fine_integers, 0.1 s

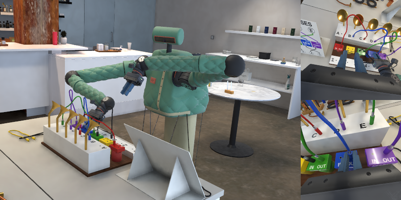R 744 13 111, 81 8 -58, 9 -100 -1, 13. L 646 252 364, 64 -1 -77, 0 -100 1, 23. Base. Camera 1754 1642 780, -66 -71 -25, -74 67 6
74440,1262,11125,-27457,-1189,-14255,1258,64638,25237,36389,29492,22,10603,2284,0,0,0

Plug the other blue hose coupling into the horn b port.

74411,1185,10515,-27566,-1202,-14068,0,64673,25241,36386,29493,23,10595,2284,-4,-6,1
